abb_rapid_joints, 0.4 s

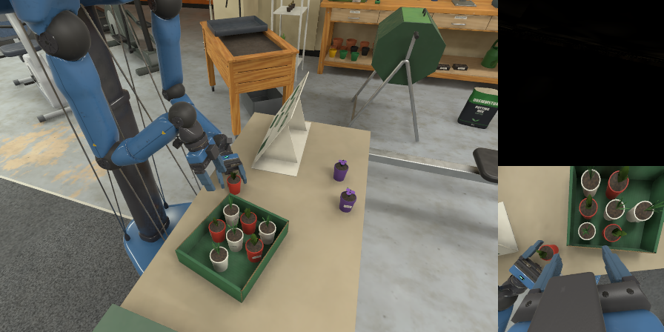R joints -10 -7 136 -2 -109 7, 419 -155 977, 33 2 -94, 3 -100 -1, 78. L joints -22 -16 86 111 -33 62, 421 -37 853, 60 -79 -11, 80 60 0, 74. Torso joints 716. Base. Camera 754 -713 1573, -28 70 -65, 94 35 -3
T_ROB_R: MoveAbsJ [-10.3,-7.0,135.5,-2.0,-109.1,7.4], vmax, fine, tool0;
T_ROB_R: g_MoveTo 78.0;
T_ROB_L: MoveAbsJ [-22.0,-16.2,85.8,110.7,-33.1,61.6], vmax, fine, tool0;
T_ROB_L: g_MoveTo 74.2;
Set_torso [715.5];
Set_base [0.0,0.0,0.0];

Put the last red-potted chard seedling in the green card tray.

T_ROB_R: MoveAbsJ [-13.5,-6.1,134.6,-3.1,-109.6,10.1], vmax, fine, tool0;
T_ROB_L: MoveAbsJ [-15.8,-22.1,93.8,103.1,-38.0,68.0], vmax, fine, tool0;
T_ROB_L: g_MoveTo 84.2;
Set_base [0.0,-0.1,0.0];
